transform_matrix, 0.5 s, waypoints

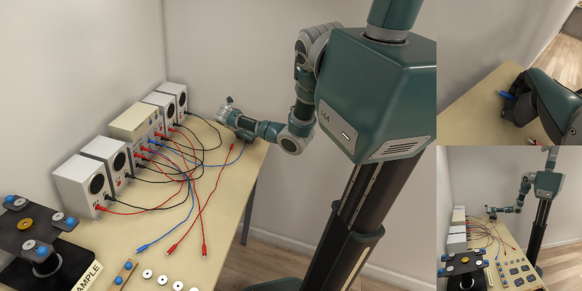R 52 -579 -4, -11 -38 -92, -96 28 0, 4, tips 18 33 106, 18 61 108, 6 43 74, -10 40 66, -21 39 60. Base. Camera 475 440 776, -22 -77 -60, -97 25 4
matrix: -0.260 -0.959 -0.112 0.052 -0.880 0.283 -0.380 -0.579 0.396 0.000 -0.918 -0.004; gripper: 0.004; thumb: 0.018 0.033 0.106; index: 0.018 0.061 0.108; middle: 0.006 0.043 0.074; ring: -0.010 0.040 0.066; little: -0.021 0.039 0.060
base: 0.000 0.000 0.000

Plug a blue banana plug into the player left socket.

matrix: -0.255 -0.961 -0.105 0.054 -0.881 0.276 -0.385 -0.580 0.399 -0.006 -0.917 0.008; gripper: 0.000; thumb: 0.018 0.038 0.103; index: 0.019 0.054 0.105; middle: 0.006 0.043 0.071; ring: -0.010 0.040 0.064; little: -0.021 0.040 0.058
